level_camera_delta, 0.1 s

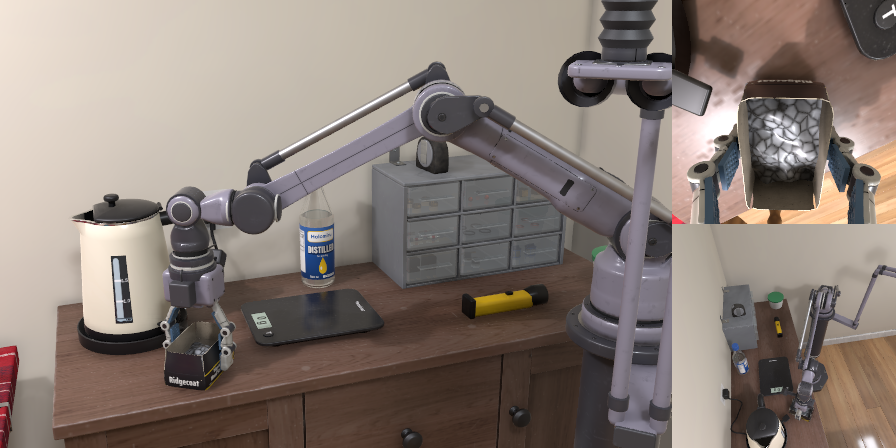R -215 535 1001, 1 100 0, 96 -1 -27, 71. Camera 559, -1 31 95, 100 2 0

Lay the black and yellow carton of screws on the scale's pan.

R500496500500500500496
